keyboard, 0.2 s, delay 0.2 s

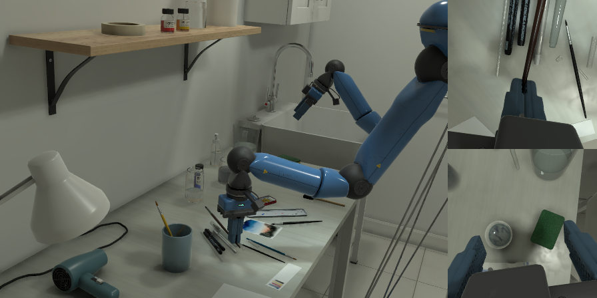R 326 470 1946, -54 84 9, 17 0 99, 94. L 68 653 1216, -2 100 -1, 92 2 38, 4. Camera 716, 2 31 95, 100 -6 0

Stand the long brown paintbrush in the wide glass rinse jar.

L> a6 r22 w31 k3 e6 j3 x2
